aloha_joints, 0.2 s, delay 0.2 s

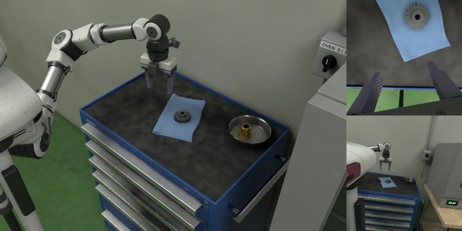R joints -33 114 68 96 63 107 93, 664 -165 180, 1 0 -100, 26 -97 0, 69. Torso joints 602. Camera -46 -884 903, 56 52 -65, 67 -74 -1
[-0.573, 1.986, 1.183, 1.677, 1.100, 1.872, 1.620, 0.63, 0.602]

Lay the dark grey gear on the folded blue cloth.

[-0.569, 1.986, 1.185, 1.669, 1.101, 1.874, 1.625, 0.63, 0.602]
